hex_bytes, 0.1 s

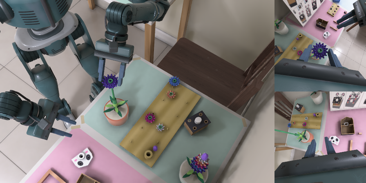R -229 816 319, 61 79 0, -27 21 -94, 30. L -99 753 461, -18 79 -58, -96 0 29, 54. Camera 1041, -2 88 48, 100 2 0

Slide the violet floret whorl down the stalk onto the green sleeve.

800800800800800800B947DD7FB8328008008008BC
